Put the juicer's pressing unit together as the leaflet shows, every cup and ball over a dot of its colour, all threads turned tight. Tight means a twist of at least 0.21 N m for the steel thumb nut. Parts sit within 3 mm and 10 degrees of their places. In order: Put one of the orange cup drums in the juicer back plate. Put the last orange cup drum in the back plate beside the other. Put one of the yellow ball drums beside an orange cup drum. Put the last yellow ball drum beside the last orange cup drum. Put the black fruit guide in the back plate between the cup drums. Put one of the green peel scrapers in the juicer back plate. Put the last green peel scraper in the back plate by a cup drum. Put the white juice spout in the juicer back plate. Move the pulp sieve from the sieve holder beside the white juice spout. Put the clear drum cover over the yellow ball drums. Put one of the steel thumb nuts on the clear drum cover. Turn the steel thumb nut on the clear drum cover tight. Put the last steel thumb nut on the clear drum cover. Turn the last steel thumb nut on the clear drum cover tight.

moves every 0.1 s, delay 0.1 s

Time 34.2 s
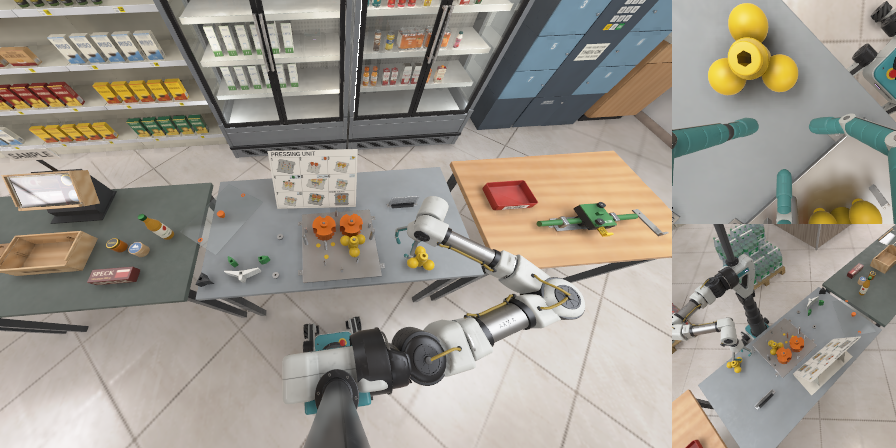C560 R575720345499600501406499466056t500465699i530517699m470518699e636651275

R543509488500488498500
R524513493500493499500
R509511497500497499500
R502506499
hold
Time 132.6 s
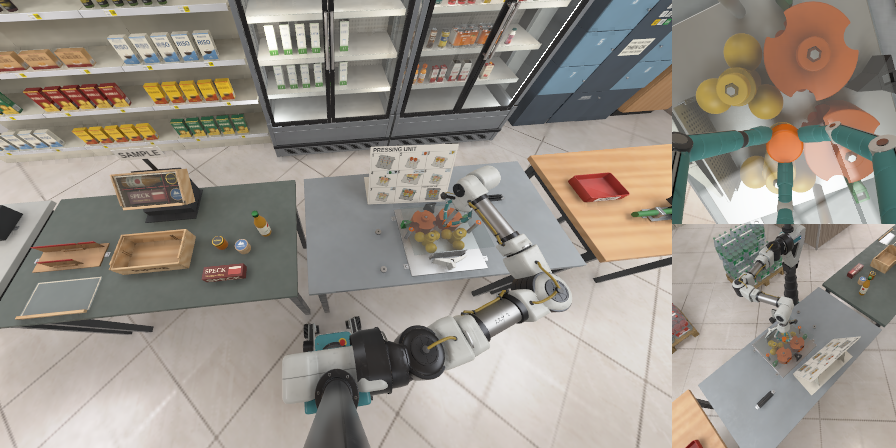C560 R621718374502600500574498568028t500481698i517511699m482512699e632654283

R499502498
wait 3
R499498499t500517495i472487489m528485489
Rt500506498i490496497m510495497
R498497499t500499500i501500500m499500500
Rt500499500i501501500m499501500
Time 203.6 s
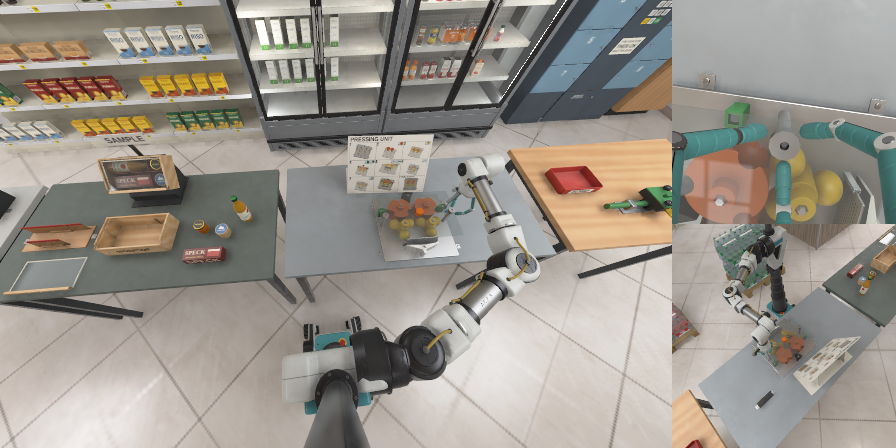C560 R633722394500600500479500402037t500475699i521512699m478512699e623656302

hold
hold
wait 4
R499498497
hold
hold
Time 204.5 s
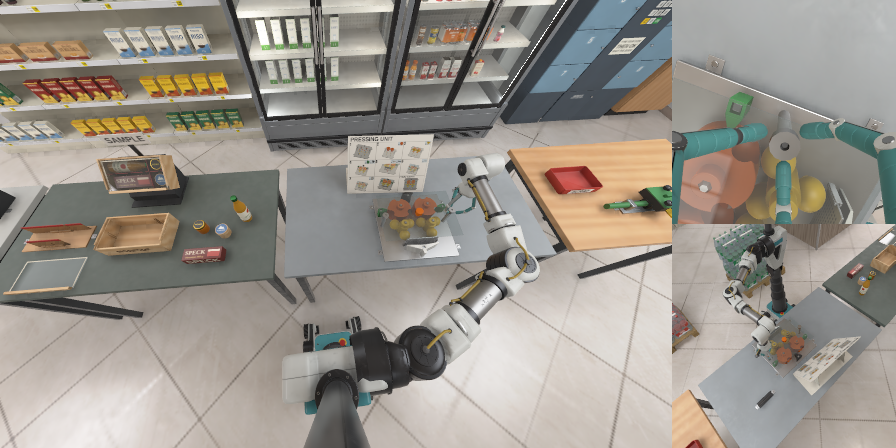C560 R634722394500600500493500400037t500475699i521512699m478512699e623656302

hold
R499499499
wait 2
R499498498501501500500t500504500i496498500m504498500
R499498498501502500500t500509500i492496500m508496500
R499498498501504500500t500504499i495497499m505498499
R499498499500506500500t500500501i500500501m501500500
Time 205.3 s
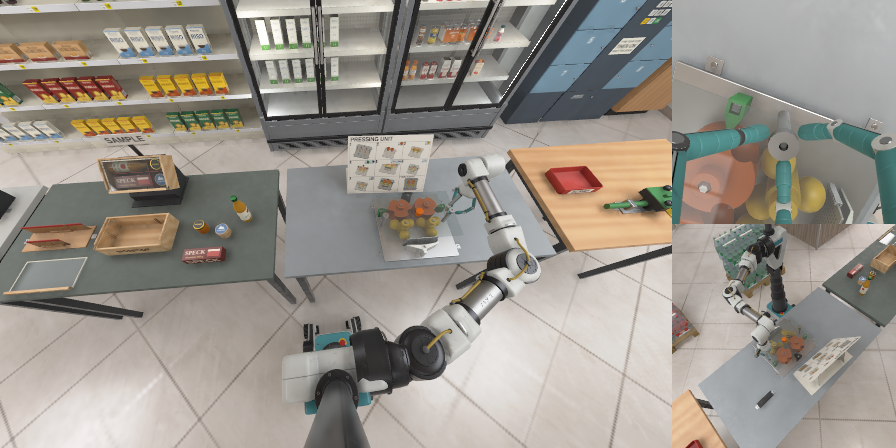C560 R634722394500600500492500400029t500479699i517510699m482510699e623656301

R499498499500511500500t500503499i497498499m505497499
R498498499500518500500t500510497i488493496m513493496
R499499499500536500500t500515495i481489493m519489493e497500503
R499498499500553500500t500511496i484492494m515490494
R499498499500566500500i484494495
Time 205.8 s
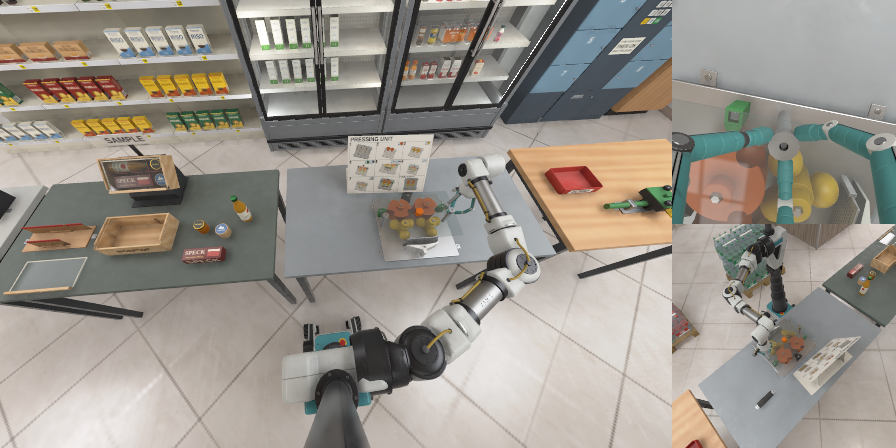C560 R634722394500600500469500405024t500483698i516508699m484511699e623657301

R499498499500571500500t500510498m514489495
R499498499500572500500e498500503
R498498499500572499500m514488494
R498498499500573499500t500511496i481492493m516487493
R499498499500573500500t500513495i479491492m518486492
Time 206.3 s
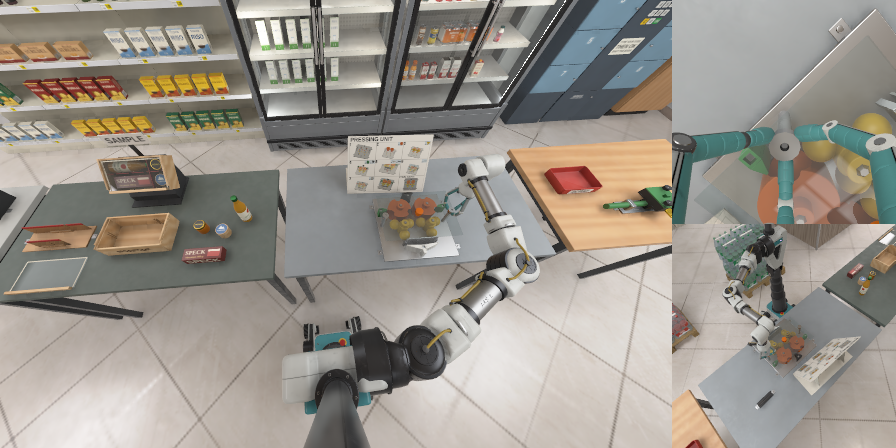C560 R634722394500600500403500476023t500483699i516508699m485511699e623657302

R499498499501573500500t500514495i478491492m519485492
R499498499501573500500e499500502
R499498500500573500500t500513496
R499498500500573500500
R500498500500573500500i477492492m518485492
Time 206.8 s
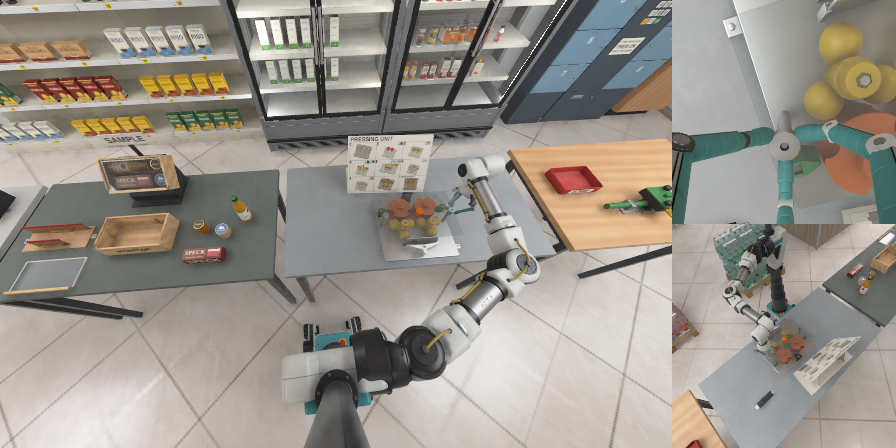C560 R634722394500600500433500574023t500483698i516508699m485511699e623657301

R500498499500573500500
R500498499500573499500e497501502
R500498499500573499500i478494492
R501498499500573499500
R501498498501573500500
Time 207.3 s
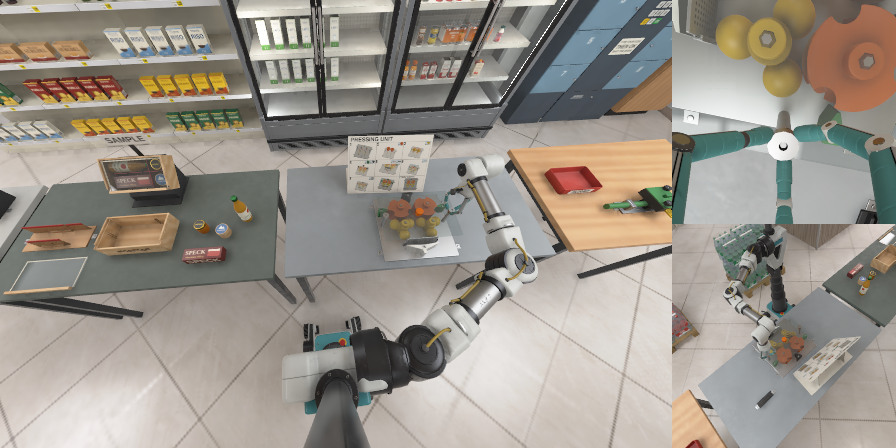C560 R633723394500600500534500594023t500482699i515508699m484509699e623658302

R501498498501573500500e500500501
R500498498500573500500
R500498498500573500500
R500498498500572500500
R500498497500572499500
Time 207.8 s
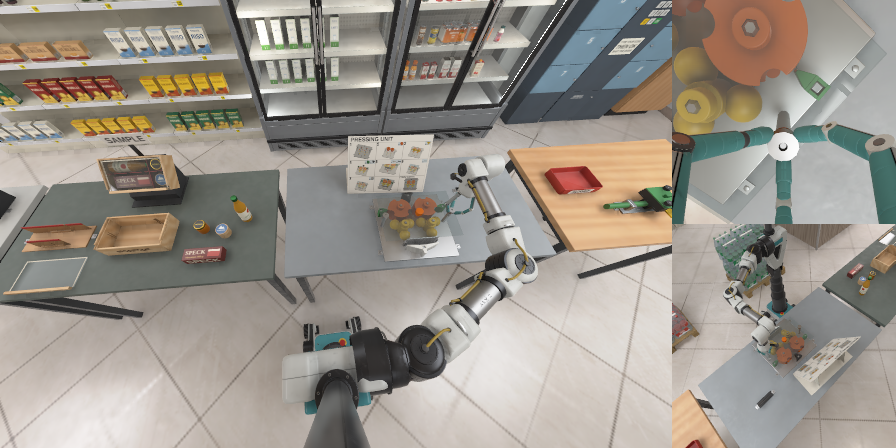C560 R634722394500600500599500514023t500482699i515508699m484509699e623658302

R500498497500573499500m520488492e498501503
R499498498500573500500
R499498498500569500500
R499498498500549500500
hold
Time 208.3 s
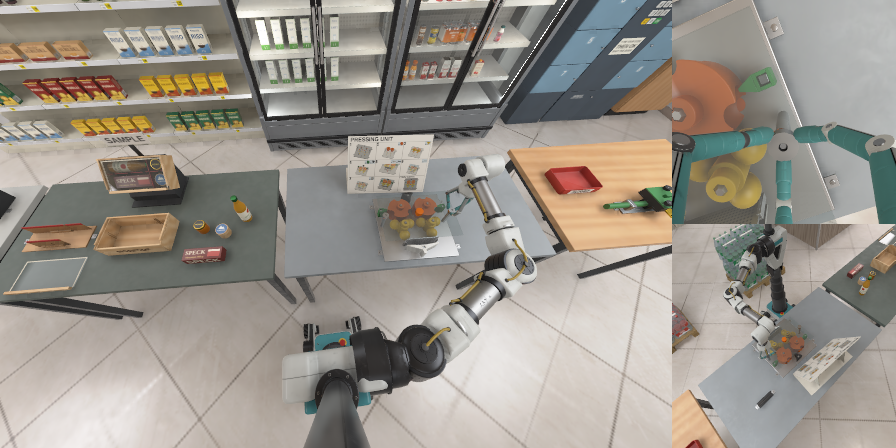C560 R634723394500600500560500420023t500482699i514508699m484509699e623659302

R498498498
hold
hold
hold
R499498498500502500500t500507498i489496497m511494497
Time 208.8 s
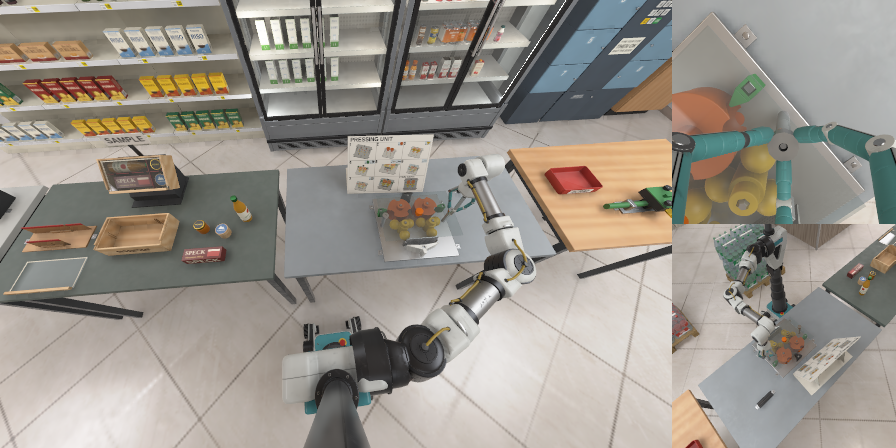C560 R634723394500600500541500409023t500483699i514509699m484509699e622659302

R499498498500503500500t500499500i499500500m500500501
R498498498500502500500i501501500m499500500
R498498498500498500500t500499500i501501500m499500500
R498499498500490500500t500499500i501501500m498501499
R499499498501479500500t500498500i502502500m498501500
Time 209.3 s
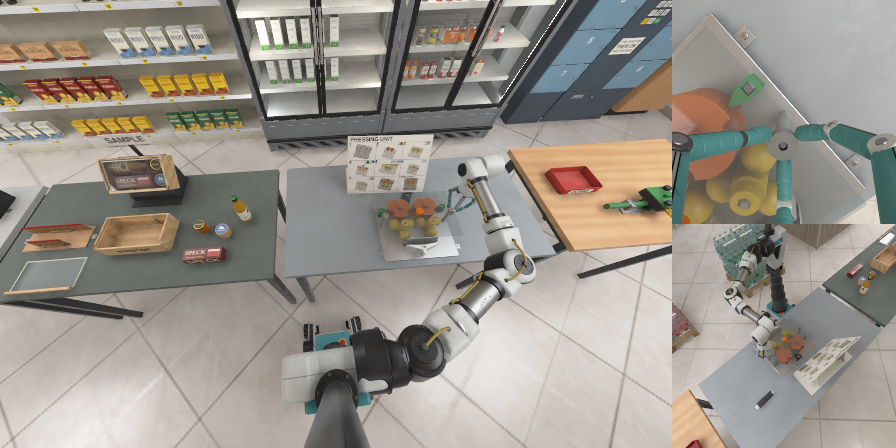C560 R634722394500600500541500409027t500480699i517509699m482510700e622659302

R499498499501461500500t500497500m497502500e499498502
R499498499500445500500m498501500
R499498499500434500500
R498499498500429500500t500499500i502501500
R499499498500427500500t500499500e498499502
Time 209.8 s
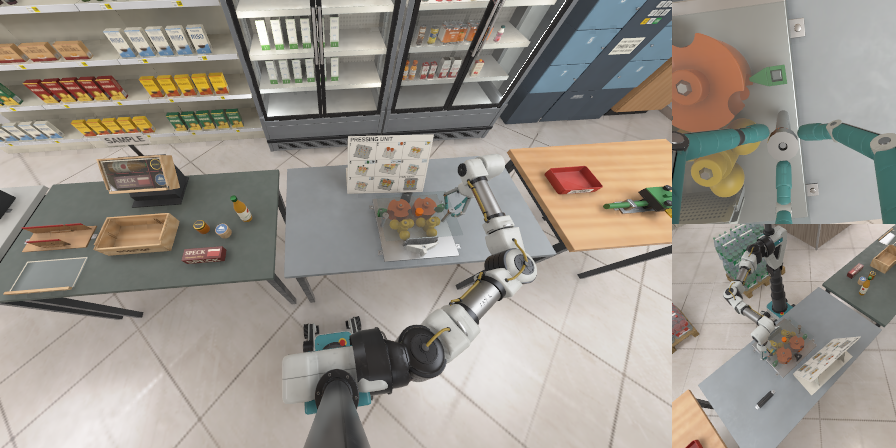C560 R634723394500600500590500455033t500477699i519511699m479512699e623659302

R499498498500427500500i502501500
R499498499500427500500t500499500m499501500
R498498499500427500500
R499499498500427500500e499498501
R499498498500427500500
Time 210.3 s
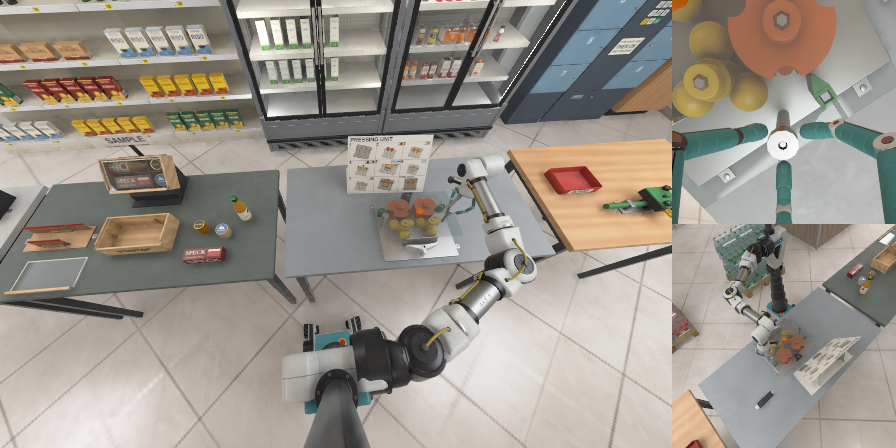C560 R634723394500600500581500558037t500476699i521512699m478513699e622659302

R499498498500427500500i501500500
R499498499500427500500
R499499499500427500500
R499498498500427500500
R499498498500427500500e498499504
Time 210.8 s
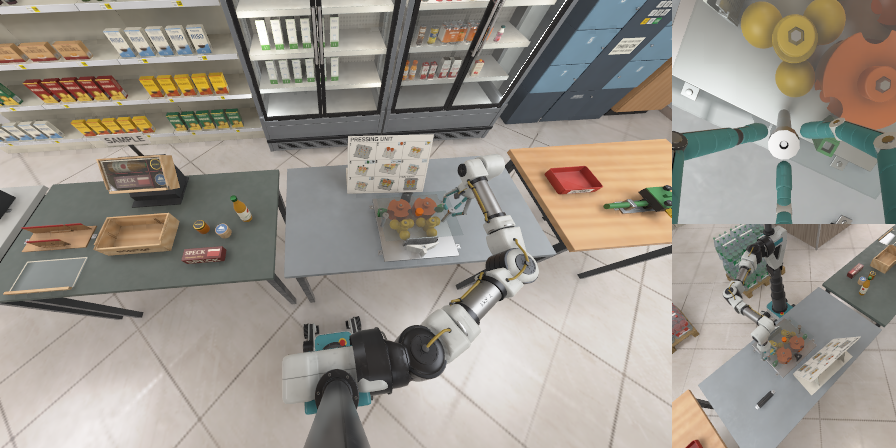C560 R634723394500600500486500599037t500476699i522512699m478513699e623658301

R499498498500427500500
R499498499500427500500
R499498499500427500500
R499498499500427500500e498497502
R499498498500427500500
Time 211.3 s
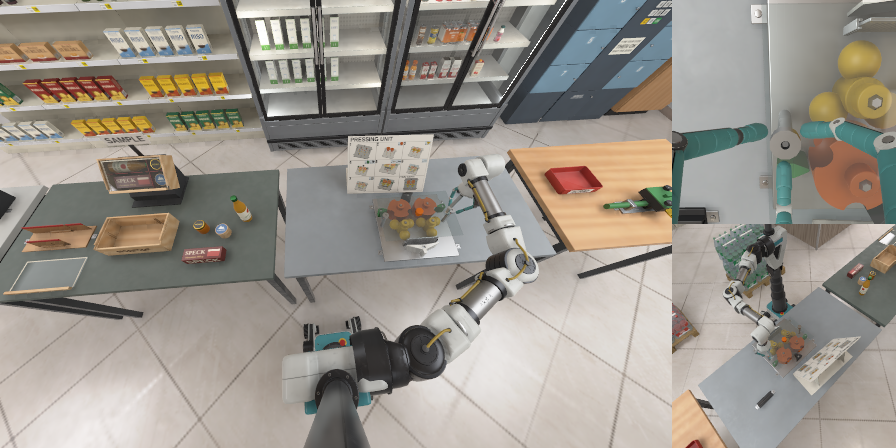C560 R634722394500600500406500534037t500476699i522512699m478513699e623657302

R499498498500427500500
R498498498500427500500
R498499499501427500500
R498499499501427500500
R499498498500427500500e498498502
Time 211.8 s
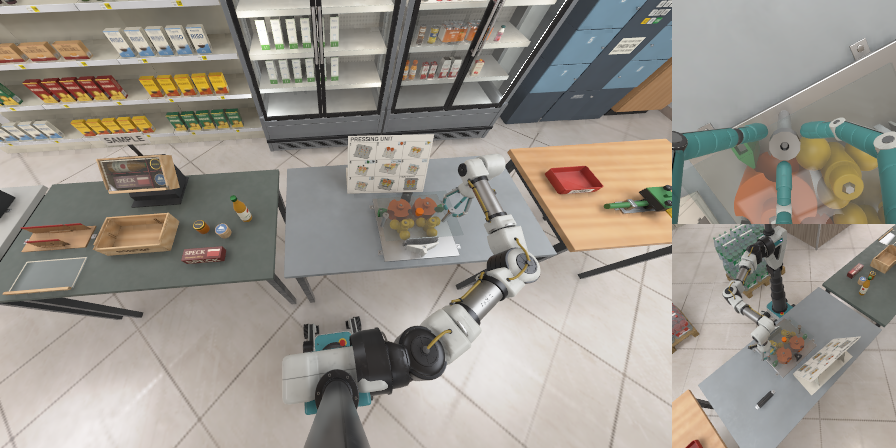C560 R634722394500600500426500433037t500476699i522512699m478513699e623656301

R499498498500431500500
R499498499500451500500
hold
hold
hold
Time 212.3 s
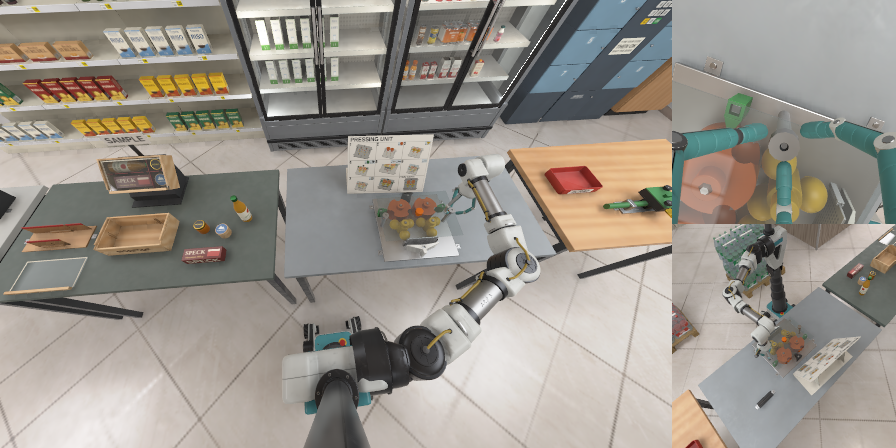C560 R634723394500600500491500400037t500476699i522512699m478513699e623656301

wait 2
R499498498500501500500t500504500i496498500m504497500
R499498498500502500500t500509500m509495500
R499498498500504500500t500504500i496498500m504498500
R499498498500506500500t500504500i496498500m500501500
R499499498500511499500t500498500i496498500m499500499
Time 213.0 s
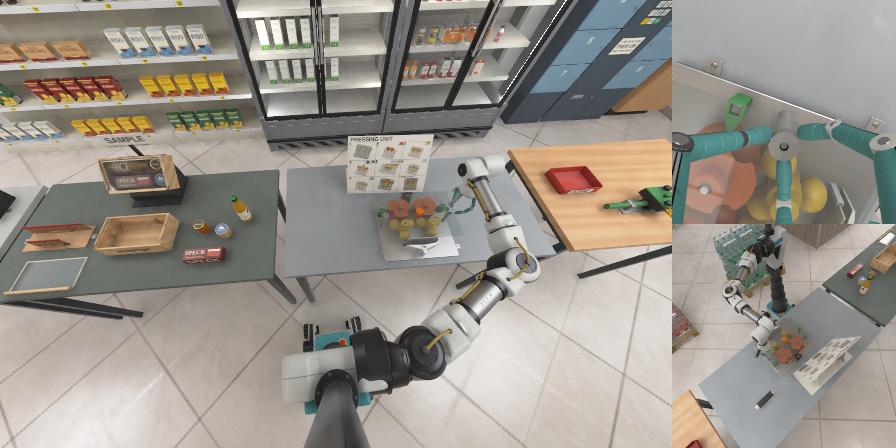C560 R634722394500600500490500400028t500481699i518510699m482510700e623656301

R499499498501518499500t500499500i500501500m501499500
R498498498501536500500t500506498i493496497m509494497
R498498499501554500500t500512496i487493495m515491495
R498498499500566500500t500510497i488494496m513492495e497500504
R498498499500570500500t500510497i486494495m514490495
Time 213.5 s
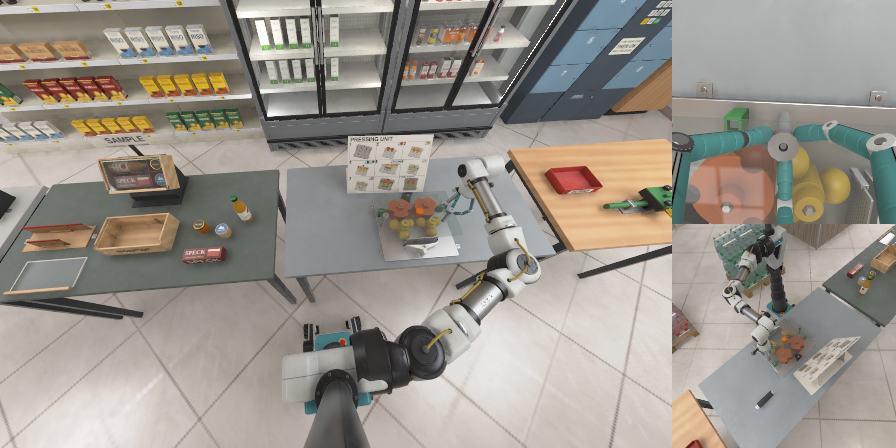C560 R634723394500600500453500412024t500482698i516508699m484511699e623657301

R499498499500572500500t500509498m513489495
R499498499500573500500i485495495
R499498499500573500500t500510497i483494494m515488494
R499498499501573500500t500512496i481493493m517486493e499500502
R499498499501573500500t500514495i478492492m519485492
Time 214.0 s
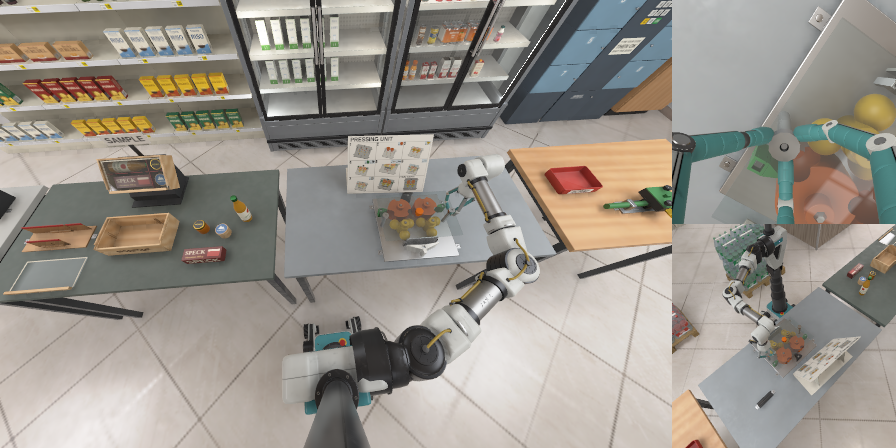C560 R634723394500600500400500498023t500483698i516508699m485511699e623657301

R499498499501573500500m518485492
R499498500500573500500t500513496
R500498500500572500500
R500498500500572500500e497499503
R500498499500573500500
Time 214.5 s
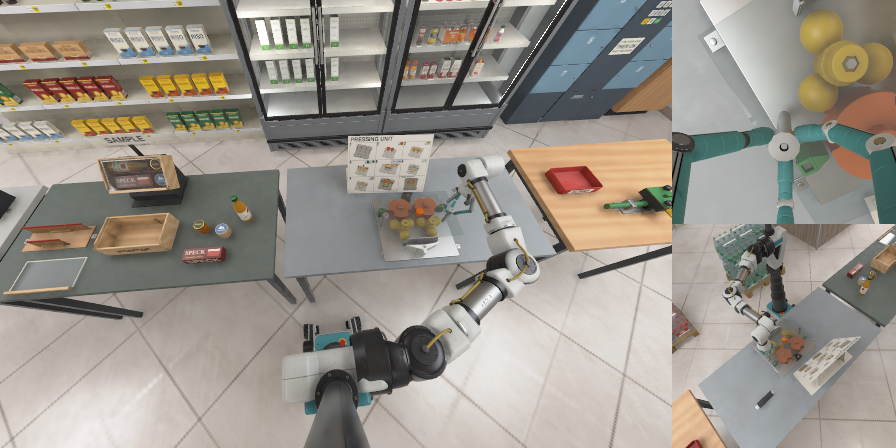C560 R633723394500600500451500587023t500483698i516507699m485510699e623657301

R501498499500573500500i478494492
R501498499500573500500
R501498499500573499500
R501498498500573499500
R501498498500573499500e498500502
